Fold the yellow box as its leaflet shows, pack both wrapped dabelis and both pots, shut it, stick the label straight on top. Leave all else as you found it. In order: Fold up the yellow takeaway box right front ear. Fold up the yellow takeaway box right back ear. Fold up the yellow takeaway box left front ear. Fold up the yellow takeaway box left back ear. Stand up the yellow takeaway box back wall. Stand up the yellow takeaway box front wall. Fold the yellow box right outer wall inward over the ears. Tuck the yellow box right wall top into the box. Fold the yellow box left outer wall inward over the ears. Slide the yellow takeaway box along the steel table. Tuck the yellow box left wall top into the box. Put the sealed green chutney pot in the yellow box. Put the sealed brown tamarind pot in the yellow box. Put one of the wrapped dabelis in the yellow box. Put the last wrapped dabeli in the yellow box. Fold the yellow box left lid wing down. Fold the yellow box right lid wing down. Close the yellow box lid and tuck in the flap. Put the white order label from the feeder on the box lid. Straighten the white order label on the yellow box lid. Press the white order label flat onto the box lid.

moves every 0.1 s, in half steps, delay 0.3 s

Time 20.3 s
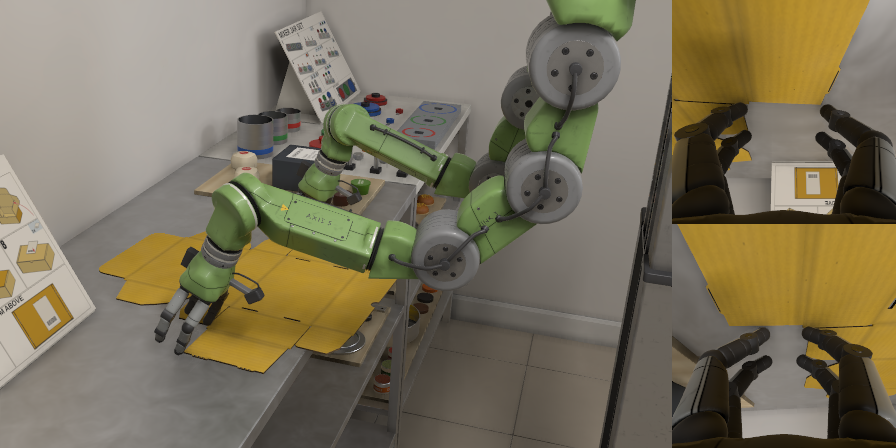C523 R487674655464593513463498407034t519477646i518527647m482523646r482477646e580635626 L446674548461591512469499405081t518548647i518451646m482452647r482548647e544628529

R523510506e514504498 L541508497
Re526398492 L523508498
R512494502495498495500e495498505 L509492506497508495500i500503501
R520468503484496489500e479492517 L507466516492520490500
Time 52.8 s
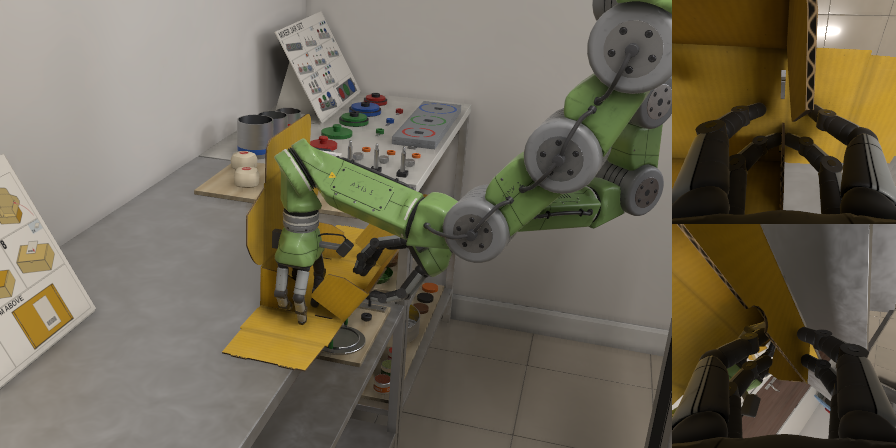C523 R518665576416554497545566440029t518477647i518523646m482527647r482477647e638632617 L489675571500600501469500405045t518533648i518472647m482493643r482506642e557620536

R476500508494512497500 L503516496
Rt500503499m500488498 L505510497
R493502505500504500500m500487498 Lt501498499i500498499
Rt500505498m500486497 L507510497t501497498i500497498
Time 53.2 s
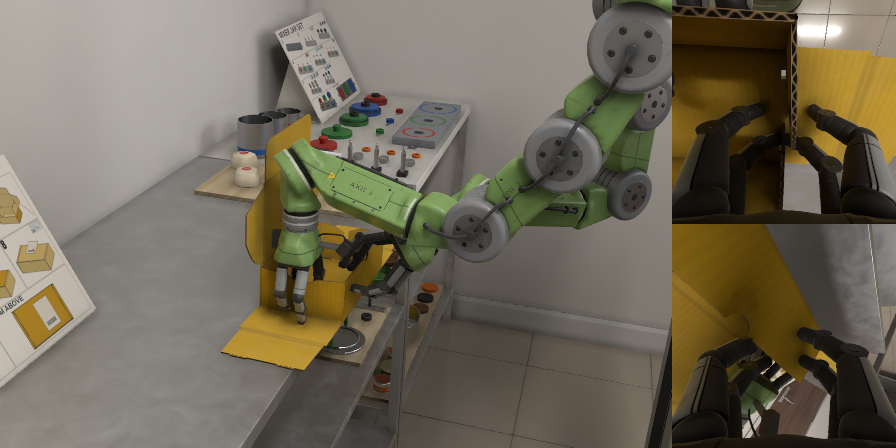C523 R512664578419558503541560431033t518474648i518523646m482526647r482477647e632633613 L489675571499600501469500405045t518533648i518472647m482492643r482506642e557620536

Rt501505498 Lt500498499i500495498
Rt501505498m500485497
Ri500499500m500491499r500502500 Lt500492501i500510501
Rt500507498i500492498m500489497r500509497 Lt500482500i500512500
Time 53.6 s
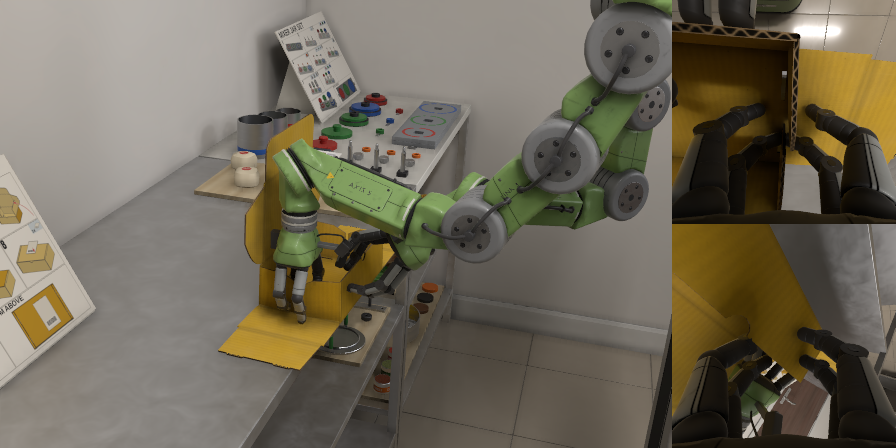C523 R512664579419559502541559430032t518475647i518523646m482526647r482477647e631633612 L488676571500600500469500405044t519530646i518470646m482492643r482506642e557620536

Rm500490497 Lt500480497i500514498
Rr500506498 Lt500477494i500515496
Rm500490498 Lt500478492i500514497
Lt500485495i500512497
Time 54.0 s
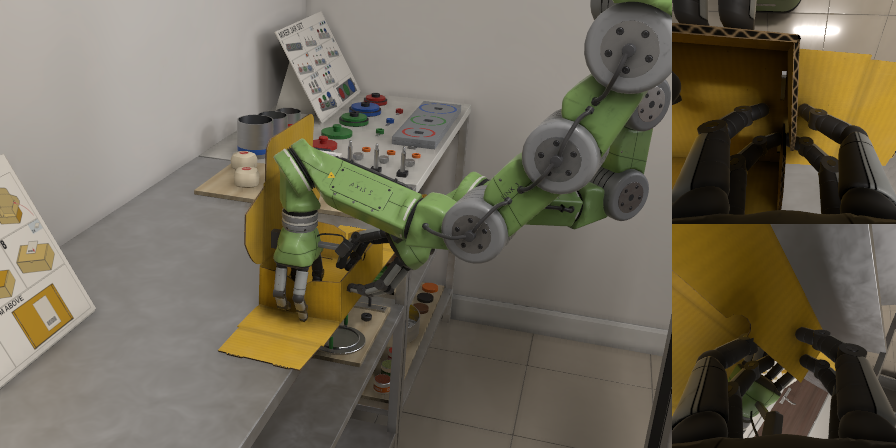C523 R512664579419559502541559430026t518476646i518519645m482527646r482482645e631633612 L488675571499600500469500405025t519518647i518478646m482492643r482506642e557620536

Lt500490496i500512496
Rm500489498 Lt500489494i500514495
Rt500506499i500495499r500501500
Ri500496499
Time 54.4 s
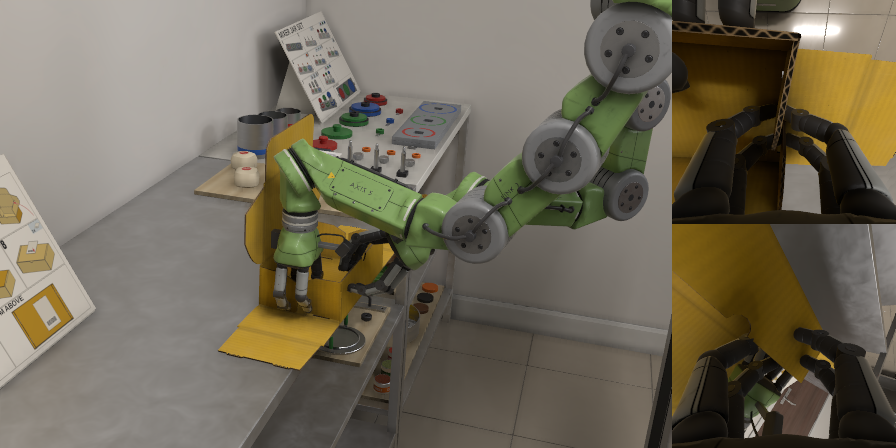C523 R511664579419559502541559430026t518477646i518519645m482527646r482486644e631633612 L488675571499600500469500405000t519500643i518486644m482492643r482506642e557620536

Ri500494499m500488498
Ri500495499m500489498
Rt500504499i500498500m500491499r500498501
Rt500503499i500499500m500492499r500497501
Rt500502499i500501500m500494499r500494501 L504516499498502498500
R502502502t501498500i500505501m500498500r500490502 L502522500498504498500
R517486495t501496500i500508501m500501500r500489502 L500528502500506498500t500496497
R532468491500504500500t500496500i500508501r500491501 L498534502500506498500t500495496
R528446505495504495500 L498534502t499493495
R514434525486508489500 Lt499490494
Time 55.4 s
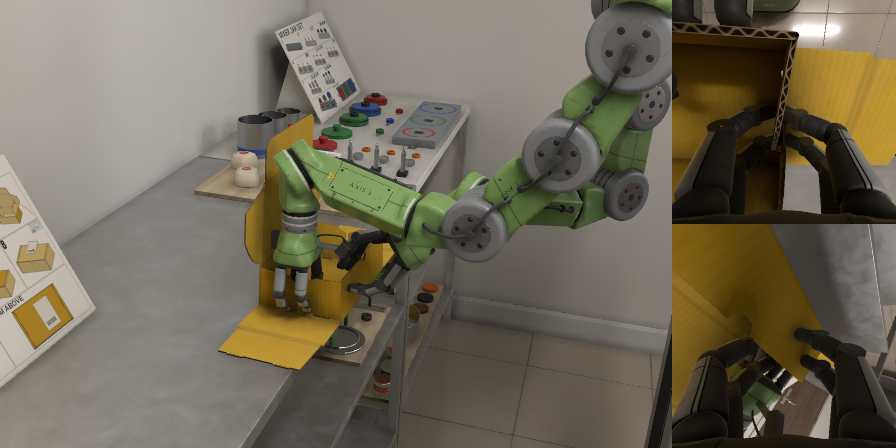C523 R512663579419559503540559430029t518475647i518520646m482527646r482481645e630633612 L488676572499600500468500405000t519500643i518486644m482493642r482506642e557620537

R502450545478512484500t500501500 Lt499487494
R502476559473514479500 Lt499485494
R505490566471516479500
R505490566469516478500 L500530500498500500500t500496498
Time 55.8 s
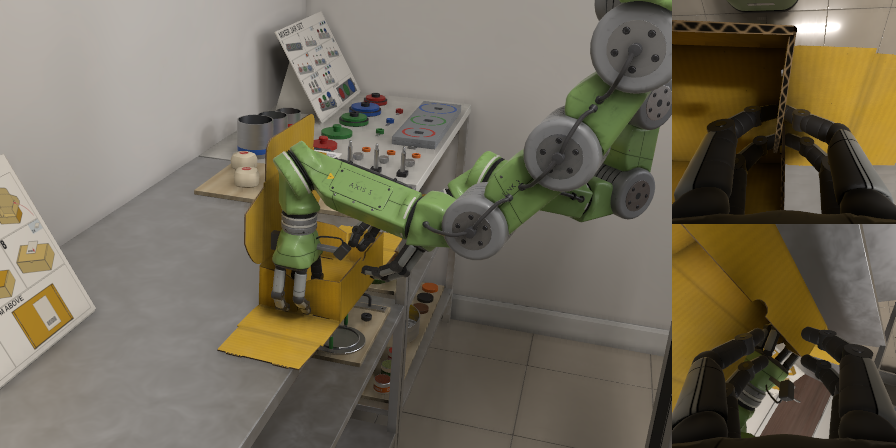C523 R518653580421561503539555426040t518471647i518528647m482528646r482472646e632632613 L488677572499600501465501406000t518501642i518488643m482493642r482506642e556619537

R505492564470516476500 L502530500501500506500t500495496
R505494566470516476500 L502528498504498513500t500494495
R505494564472516477500 L502528498507498517500t500492495
R507492564472514477500 L503526496507500519500t500489495
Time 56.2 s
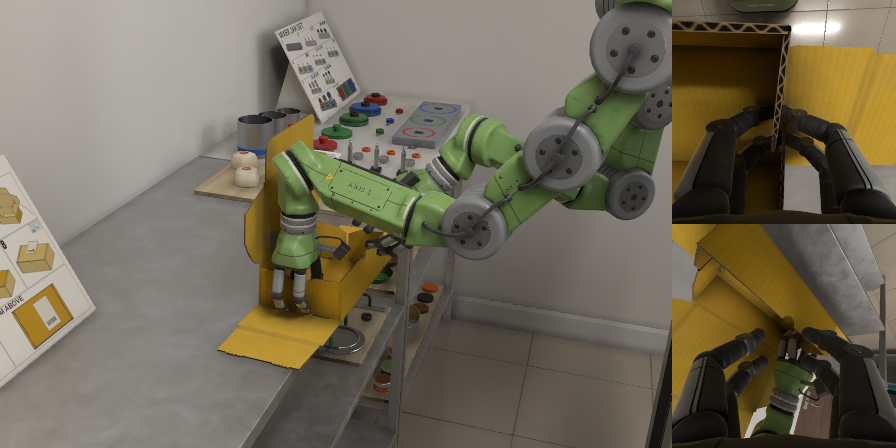C523 R520649592430572497537533413040t518472647i518528647m482528646r482472646e632632611 L488676572499600501464500407000t518500643i518486643m482493642r482506642e556619537

R507492564470514476500 L503526496506500521500t500487495
R509494566470516476500e456498510 L502526498507498519500
R512500569472518477500e458498517 L502528498504498513500
R517504574476518475500e462496522
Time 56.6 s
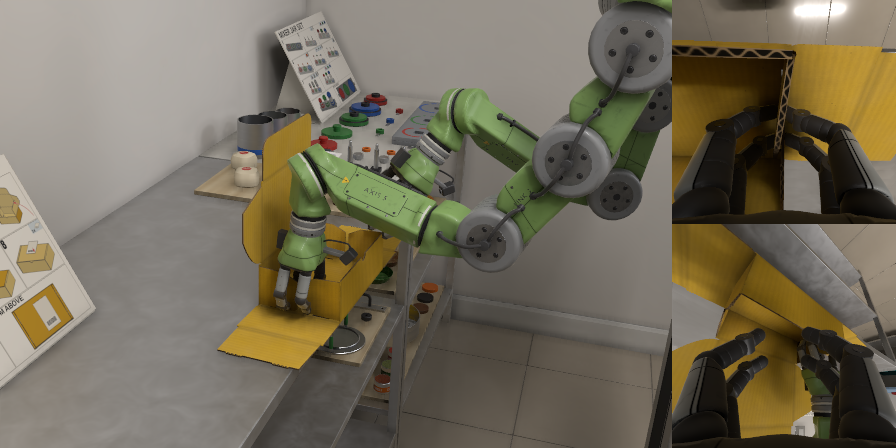C523 R522648605442581488531508405040t518472647i518528647m482528646r482472646e626632610 L488676572488599505464501407000t519501641i518488642m482493643r482506643e562623534

R523508579476520473500e463492526 L502530500499500504500
R526512582477520472500
R526514582479520472500
R526514582478520474500
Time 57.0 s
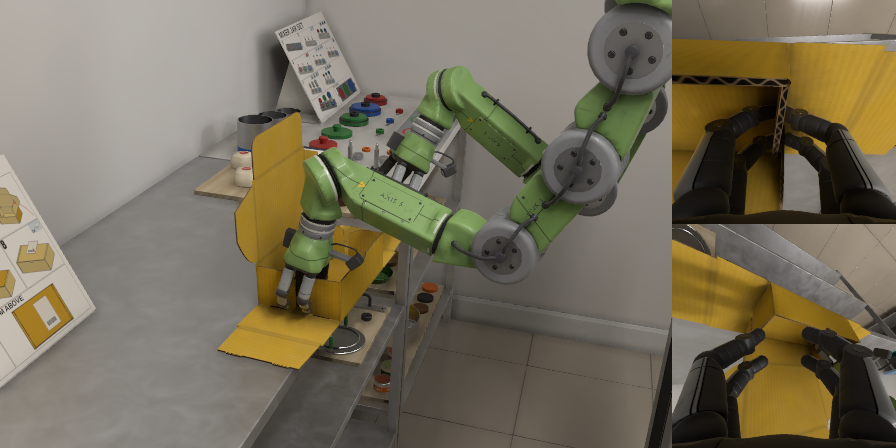C523 R526647619454586477518484403040t518472647i518528647m482528646r482472646e618631613 L488676572480598508464500407000t519499642i518486642m482492643r482506643e567626532

R528514582478520474500
R528514582479520472500
R528514582479520472500
R527520580476520473500
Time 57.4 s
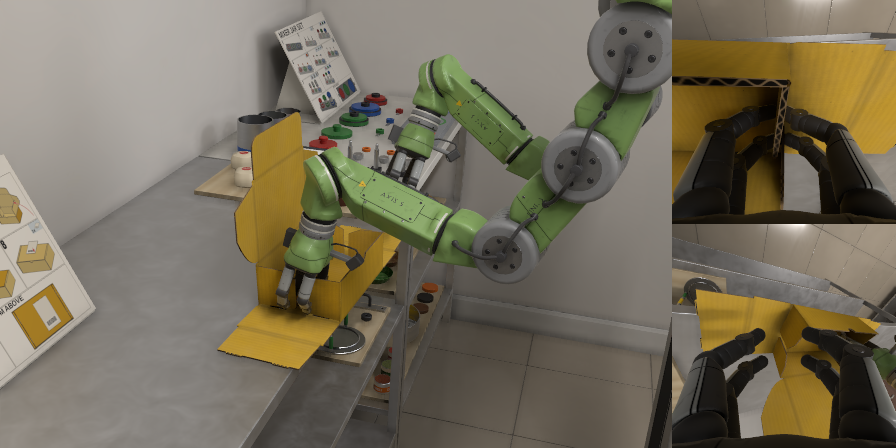C523 R532649636466589468500466406040t518472647i518528647m482528646r482472646e611628620 L488676572480598508464500407000t519499642i518486642m482492643r482506643e567626532

R525538567473516481500e486454546 Le513508494
R519564552470512489500e490476543
R509592530468506498500e493500537
R501608508473502505500
